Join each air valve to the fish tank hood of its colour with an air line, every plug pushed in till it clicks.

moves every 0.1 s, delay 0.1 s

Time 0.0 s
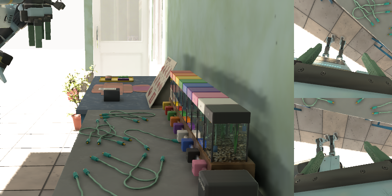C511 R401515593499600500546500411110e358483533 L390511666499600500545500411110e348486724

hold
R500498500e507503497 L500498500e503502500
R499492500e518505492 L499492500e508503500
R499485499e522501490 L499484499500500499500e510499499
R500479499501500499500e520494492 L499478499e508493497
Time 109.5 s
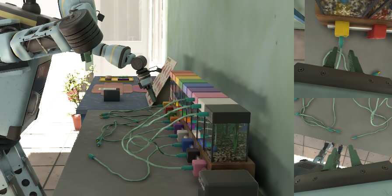C511 R444528599518598510550500413030e454499523 L509593747537592491477500403030e414521768

L476501490500533500500
L475501491500533500500
L474502491501533501500e491498504
L474502491501533501500e493498503
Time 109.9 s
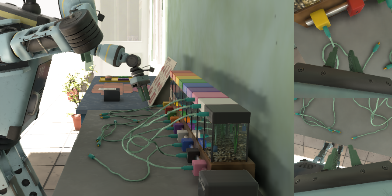C511 R445528599518598510550500413030e454499523 L497593743528593475433500426030e408521771

L474502491500533500500e495500502
L474503490500534500500
L474502490501533500500
L473503491501533500500
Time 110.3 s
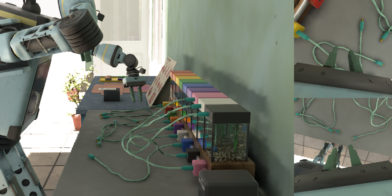C511 R445528599518598510550500413030e454499523 L486594739512593465405500468030e405521771

L473502491501533500500
L473502490501533500500
L473503491500533501500
L473503491500533501500
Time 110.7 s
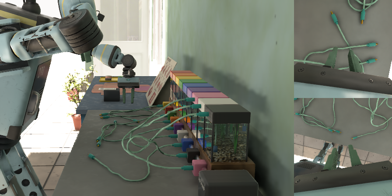C511 R445528599518598510550500413030e454499523 L474595735494593465402501518030e404522772

L474503491501533500500e501497500
L474503491501533499500
L474503491500533500500
L473504491500532500500
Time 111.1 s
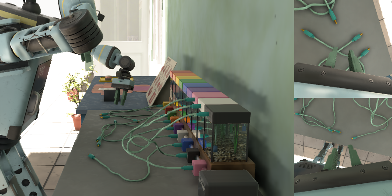C511 R445528599518598510550500413030e454499523 L462596731478594473423501564030e404521772

L474504491500532500500
L476505492500531500500
L482507494500525500500
L488508496500517500500
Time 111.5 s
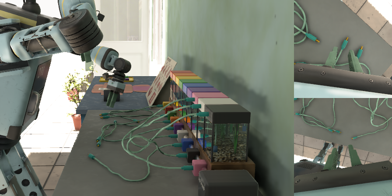C511 R445528599518598510550500413030e454499523 L451599728468594486461501592030e404522772

L494505498500509500500
hold
hold
L500509500501501500500
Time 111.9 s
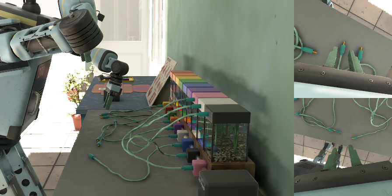C511 R445528599518598510550500413030e454499523 L448600727467594490472501596030e404523772

L499518500501502500500e506503498
L499521500500502500500e508503497
L501519501e506505497
L501517501
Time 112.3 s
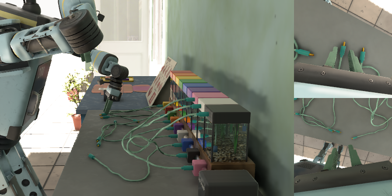C511 R445528599518598510550500413030e454499523 L448608727467594491474500597030e407525771

L499514500500500500500
L500508500
hold
hold
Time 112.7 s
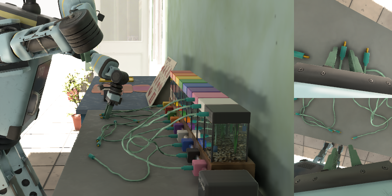C511 R445528599518598510550500413030e454499523 L448613727467594491475500597030e408526770

hold
L500500500500500500470
hold
hold
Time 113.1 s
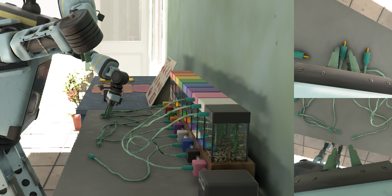C511 R445528599518598510550500413030e454499523 L448613727467594491475500597013e408526770

hold
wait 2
L503489499500495500500
L507480498500488500500
L515481498500479500500
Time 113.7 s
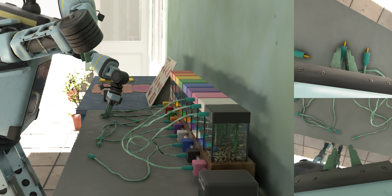C511 R445528599518598510550500413030e454499523 L449609727467594489469500595012e407525771

L522487497500470500500
L525491496499465500500
L525494496499465500500
L525496497500465500500e502497500
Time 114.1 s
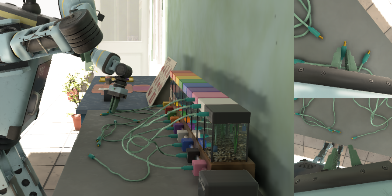C511 R445528599518598510550500413030e454499523 L459604725475594475430500571012e407524771

L526497497500465500500
L526497497499465500500
L526497496499464500500
L525499496500464500500
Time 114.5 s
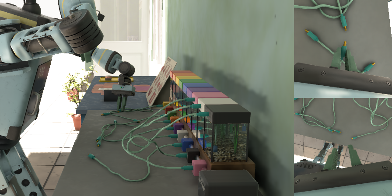C511 R445528599518598510550500413030e454499523 L470602724491593465403500525012e407524770

L525499497500465500500
L525499497500465500500
L526499497500464500500e505497498
L526499497499464500500e507497497
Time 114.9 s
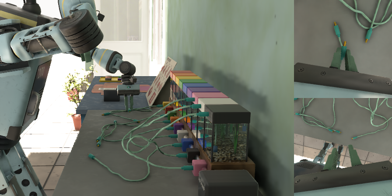C511 R445528599518598510550500413030e454499523 L481602722510593466404499471012e409524770

L526499497499465499500e509499496
L526501497500465500500
L527499497500464500500
L527499497500464499500
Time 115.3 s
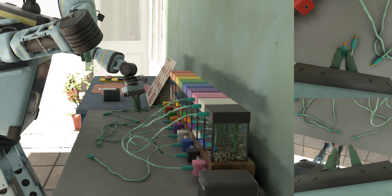C511 R445528599518598510550500413030e454499523 L493602721526593475432499426012e414524767

L527499497499464499500
L528500498499464500500
L528500498500466500500e526502484
L526501499500472499500e525501484
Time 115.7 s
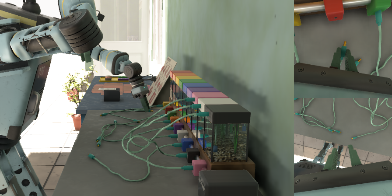C511 R445528599518598510550500413030e454499523 L505602719536593492480499402012e424526761

L522501500500479499500
L513500500500488500500
hold
hold
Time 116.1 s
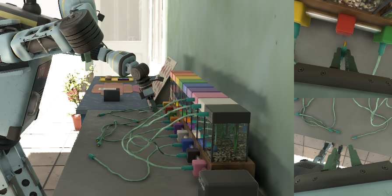C511 R445528599518598510550500413030e454499523 L513602719537593502506500400012e429527757

hold
hold
L500500500
L502500502
L505499506
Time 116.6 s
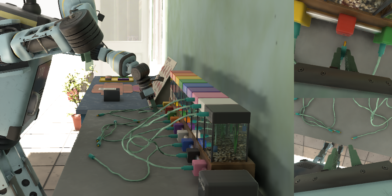C511 R445528599518598510550500413030e454499523 L513602719537593502506500400012e429527757

L507499506
L507500504
L506500501
L506500501
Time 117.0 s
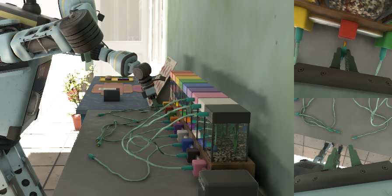C511 R445528599518598510550500413030e454499523 L516602721537593502506500400012e431527756

L507500500500500499500
L508500500
L507500500500500499500
hold
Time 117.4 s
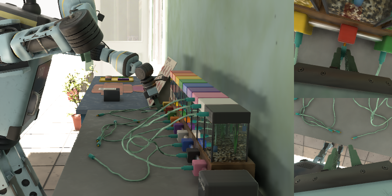C511 R444528599518598510550500413030e454499523 L519602721538593502506500400012e432528755

hold
L508499500
L514499501500500498500
L516499501501500495500
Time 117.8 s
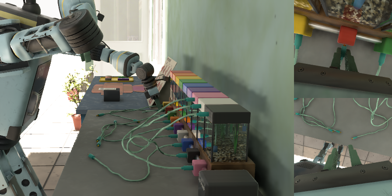C511 R444528599518598510550500413030e454499523 L520602721537593502506500400012e433528754

L516499501501500492500
L517498501500500494500
L516498501499500497500
L512498501500500498500
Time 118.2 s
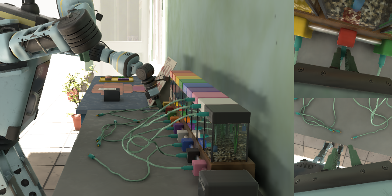C511 R443528599518598510550500414030e454499523 L520602721539592502506500400012e433528753

L508499501500500497500
L507499501
hold
L508499500
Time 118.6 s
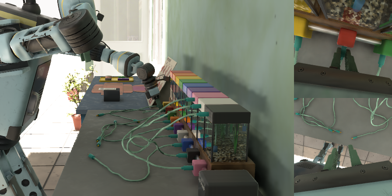C511 R444528599518598510550500413030e454499523 L520602721538592502506500400012e433528754

hold
L507499500500500498500
L504499500500500500500
L501500500500500501518
L500500500
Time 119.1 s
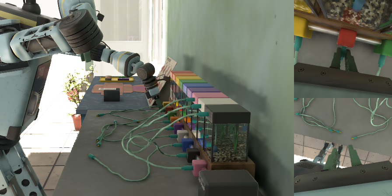C511 R445528599518598510550500413030e454499523 L520602721538593502506500400021e433528754

hold
L499500500
L498498500500501500500
L493488500500502500500
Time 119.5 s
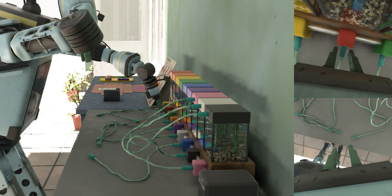C511 R445528599518598510550500413030e454499523 L520602721537593502505500400030e433528754

L486478500500505500500e488486513
L475478502500515500500e478484520
L467484504500526501500
L465492507500532501500
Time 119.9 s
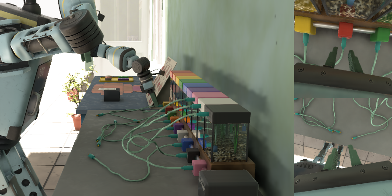C511 R445528599518598510550500413030e454499523 L510593722537593494483500401030e423523762

L465499508500534501500
L465503508500534501500
L465503508500534501500
L464503509500534500500
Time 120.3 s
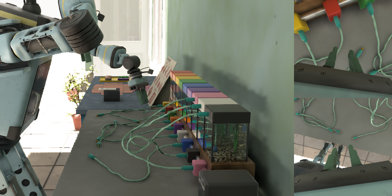C511 R445528599518598510550500413030e454499523 L494593726528593477437500423030e410522770

L463503509500534500500
L462503509501534501500
L463503509501534500500
L463503509500534500500
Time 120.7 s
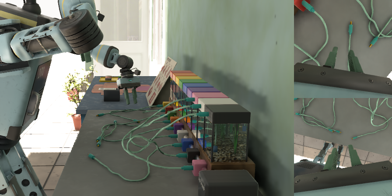C511 R445528599518598510550500413030e454499523 L478595730513593467407500464030e400521773

L462503509500534501500
L463503509501535500500
L463504509501535500500
L463504509501534500500
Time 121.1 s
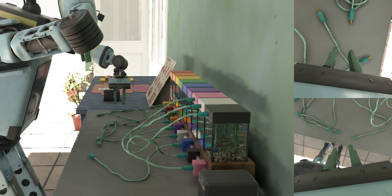C511 R445528599518598510550500413030e454499523 L461596735495594465401500516030e393521775

L463505510500534500500
L464505509500534500500
L466506509501532500500
L473508507501526500500
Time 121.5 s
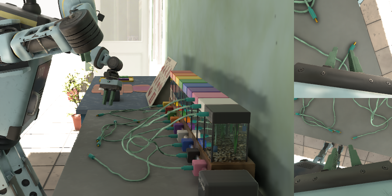C511 R445528599518598510550500413030e454499523 L445598739479594472421501562030e387520776

L482508505500518501500
L492506502500510501500
L498502500500503500500
hold
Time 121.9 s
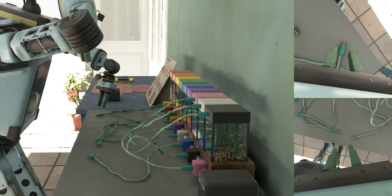C511 R445528599518598510550500413030e454499523 L440601740474594477434500575030e386520776

hold
L500509500500502500500
L500517500500504500500e509501499
L500520500500503500500
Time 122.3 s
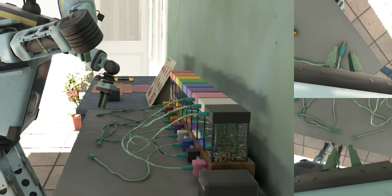C511 R445528599518598510550500413030e454499523 L440605740473594477436500577030e388520776

L501518501
L499518500501501500500
L500514500
L500508500500500500500
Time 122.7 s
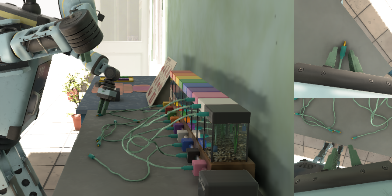C511 R445528599518598510550500413030e454499523 L440612740473594479437500578030e391522775

hold
hold
L500500500500500500470
hold
hold
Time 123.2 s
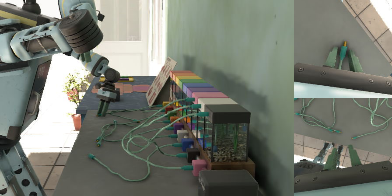C511 R445528599518598510550500413030e454499523 L440613740473594478437500578022e391522775

hold
hold
hold
L504487501500496500500
L510474501500490500500
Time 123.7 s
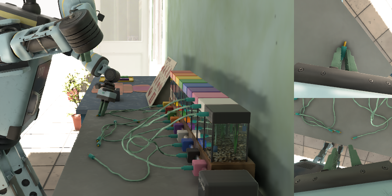C511 R445528599518598510550500413030e454499523 L440612740473594478436500577012e391522775

L520469501500481500500
L529470502500472500500
L535472503499468500500
L536474504499466500500
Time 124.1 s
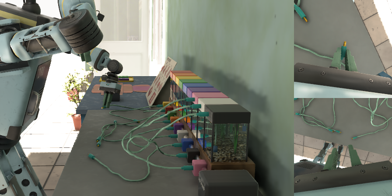C511 R445528599518598510550500413030e454499523 L451599741482594471414500551012e390519775

L536476504500466500500
L536477504500466500500
L537478503499466500500
L537479503499466500500
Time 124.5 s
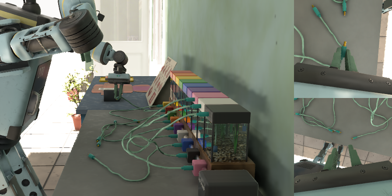C511 R445528599518598510550500413030e454499523 L467588743499594465400500502012e393519775

L536479504500467500500e511494498
L536478504500466499500
L537479504500466499500
L536481504500466500500
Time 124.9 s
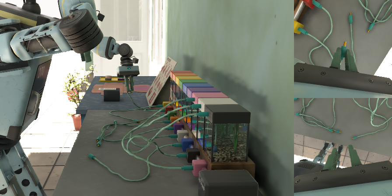C511 R445528599518598510550500413030e454499523 L483578744517593468412500452012e398517774

L537480504500466500500
L537480504500466500500
L537479504499466499500e524492492
L538480504500466499500
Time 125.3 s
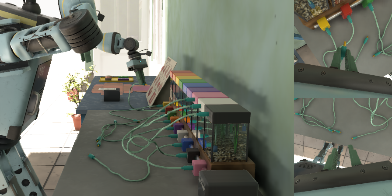C511 R445528599518598510550500413030e454499523 L500570746530593481447499415012e408515771

L539481505500466500500
L538483504500468500500
L534488503500475499500
L527493502500482499500
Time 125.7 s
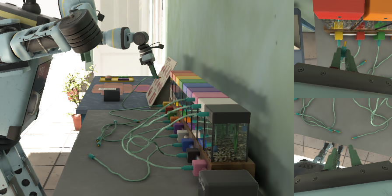C511 R445528599518598510550500413030e454499523 L516562747536593497493499400012e422512764

L515497502500490500500
hold
hold
hold
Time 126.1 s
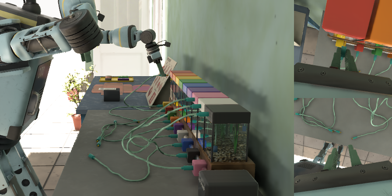C511 R445528599518598510550500413030e454499523 L522560748537593502506499400012e425512761

L500500500
hold
L502500502
L505499506
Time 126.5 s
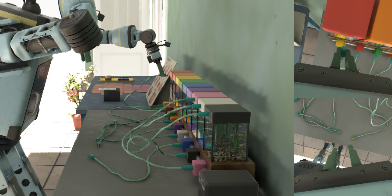C511 R445528599518598510550500413030e454499523 L522560748537593502506499400012e425512761

L507499506
L507500503
L506501501501500499500
L506500501
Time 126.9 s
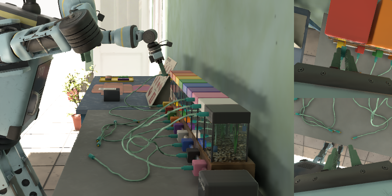C511 R445528599518598510550500413030e454499523 L525560750537593502506500400012e428512760

L506500501
L508499500
L507500500500500499500
hold
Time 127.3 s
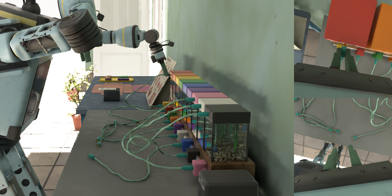C511 R444528599518598510550500413030e454499523 L528560750537593502506500400012e430512758

hold
L509499501e506496495
L515499501500500498500
L516499501501500495500
